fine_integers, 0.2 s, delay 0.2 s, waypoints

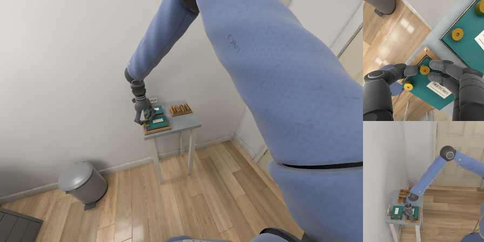R 808 145 41, 1 0 -100, 75 -66 1, 23, tips 0 -24 158, 15 22 160, -15 22 160. Base. Camera 140 -11 589, 75 -10 -65, -13 -99 0
80760,14473,4113,28623,12849,167,2260,0,-2351,15828,1517,2168,15978,-1517,2151,15951,0,0,0

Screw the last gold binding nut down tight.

80761,14461,3932,28667,12800,160,1753,0,-1993,15911,1517,1807,16050,-1517,1862,16023,-5,11,10
